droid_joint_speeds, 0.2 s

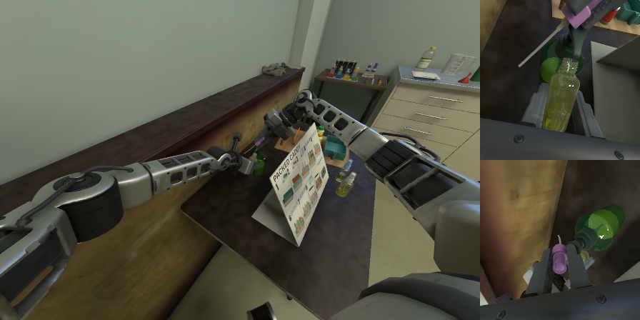R joints 59 45 -46 64 -83 77 -152, 582 -267 171, 24 61 -75, -26 -71 -66, 19. L joints 74 -10 -104 49 -92 22 3, 546 -224 91, 35 -68 -64, -85 -51 8, 32. Torso joints 396. Base. Head -19 41. Camera 118 -27 527, 71 -25 -66, -33 -95 0

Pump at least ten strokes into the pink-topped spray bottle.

[0.16, 0.02, 0.01, 0.08, 0.00, 0.13, 0.16, 1.00, 0.01, 0.01, -0.01, 0.03, -0.03, -0.01, 0.04, 1.00, 0.000, 0.000, 0.000, 0.00, 0.00, 0.00]
